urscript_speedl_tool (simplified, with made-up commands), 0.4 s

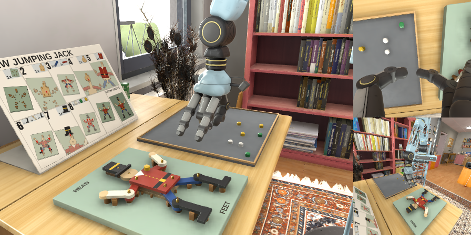R 105 328 796, -2 100 -3, -60 -4 -80, 19, tips 0 -22 158, 30 125 157, 0 20 161, -30 125 157. Base. Camera 421, 0 35 94, 100 1 0

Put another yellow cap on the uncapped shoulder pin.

speedl(in_tool([0.044, -0.257, 0.022, 0.01, -0.01, 0.16]), a=5)
rq_move(224)
set_thumb([0.000, 0.000, 0.000])
set_index([0.000, 0.000, 0.000])
set_middle([0.000, 0.000, 0.000])
set_ring([0.000, 0.000, 0.000])
set_base([0.000, 0.000, 0.000])
